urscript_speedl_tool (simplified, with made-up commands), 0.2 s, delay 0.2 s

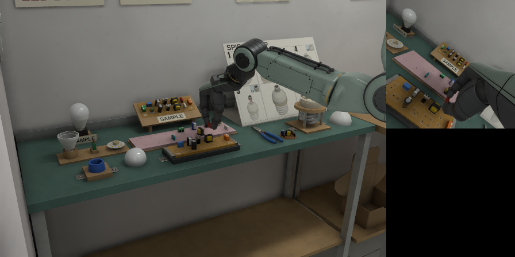R 56 393 1045, -5 100 6, -51 -8 86, 5, tips 20 39 149, 22 72 150, 8 54 76, -13 51 67. Base. Camera 472, 0 37 93, 100 -1 0

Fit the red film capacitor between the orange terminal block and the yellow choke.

speedl(in_tool([-0.017, -0.015, 0.071, 0.02, 0.00, 0.02]), a=5)
rq_move(255)
set_thumb([0.000, 0.000, 0.000])
set_index([0.000, 0.000, 0.000])
set_middle([0.000, 0.000, 0.000])
set_ring([0.000, 0.000, 0.000])
set_base([0.000, 0.000, 0.00])
